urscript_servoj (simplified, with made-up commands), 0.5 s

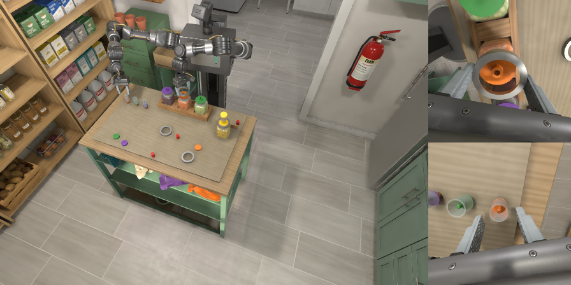R joints 138 70 -137 110 -77 10 -65, 446 -510 111, 14 3 -99, 20 -98 0, 52. L joints 126 -10 -102 95 -68 34 77, 422 -74 192, 0 0 -100, 86 -50 0, 78. Torso joints 685. Base. Camera 1609 432 1341, -58 -15 -80, -24 97 -1
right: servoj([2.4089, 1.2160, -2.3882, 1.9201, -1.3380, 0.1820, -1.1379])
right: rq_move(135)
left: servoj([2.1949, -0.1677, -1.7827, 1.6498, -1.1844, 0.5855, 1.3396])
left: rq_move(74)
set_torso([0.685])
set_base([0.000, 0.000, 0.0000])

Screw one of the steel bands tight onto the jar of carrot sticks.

right: servoj([2.4096, 1.2156, -2.3879, 1.9212, -1.3385, 0.1822, -1.1364])
left: servoj([2.1561, -0.1831, -1.7856, 1.6723, -1.1726, 0.5367, 1.3742])
left: rq_move(84)
